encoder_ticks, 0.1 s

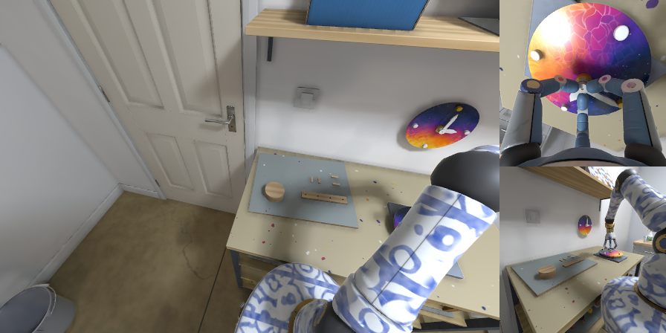R joints 26 41 -21 84 7 59 -45, 438 -361 64, -12 -7 -99, 99 -4 -12, 13, tips 0 -15 133, 13 7 132, -12 7 133. Torso joints 523. Base. Camera 16 171 686, 65 17 -74, 25 -97 0
2343,2516,1805,3002,2129,2725,1541,13,0,-15,133,13,7,132,-12,7,133,523,0,0,2048

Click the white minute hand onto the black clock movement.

2345,2523,1806,3002,2130,2719,1541,0,0,4,116,-10,-7,110,11,-7,111,523,0,0,2048
